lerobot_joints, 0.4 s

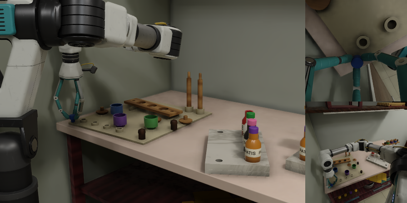R joints 75 29 -80 97 -105 89 73, 494 -8 34, 4 6 -100, -99 11 -3, 19, tips 0 -14 199, 15 9 199, -14 9 199. Torso joints 370. Base. Camera -901 -482 467, 96 12 -26, 12 -99 -3
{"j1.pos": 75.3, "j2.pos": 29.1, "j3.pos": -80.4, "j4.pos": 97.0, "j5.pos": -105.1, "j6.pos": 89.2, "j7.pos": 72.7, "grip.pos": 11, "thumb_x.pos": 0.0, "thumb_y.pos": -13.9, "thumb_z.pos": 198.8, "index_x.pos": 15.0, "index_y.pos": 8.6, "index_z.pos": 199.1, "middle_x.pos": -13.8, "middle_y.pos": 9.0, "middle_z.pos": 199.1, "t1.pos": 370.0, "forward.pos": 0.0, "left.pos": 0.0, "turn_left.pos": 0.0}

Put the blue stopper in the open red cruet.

{"j1.pos": 77.4, "j2.pos": 30.3, "j3.pos": -78.6, "j4.pos": 98.9, "j5.pos": -102.8, "j6.pos": 91.9, "j7.pos": 76.4, "grip.pos": 2, "thumb_x.pos": 0.0, "thumb_y.pos": 3.1, "thumb_z.pos": 192.8, "index_x.pos": -8.0, "index_y.pos": -4.4, "index_z.pos": 189.1, "middle_x.pos": 8.7, "middle_y.pos": -5.0, "middle_z.pos": 189.1, "t1.pos": 370.0, "forward.pos": 0.0, "left.pos": 0.0, "turn_left.pos": 0.0}
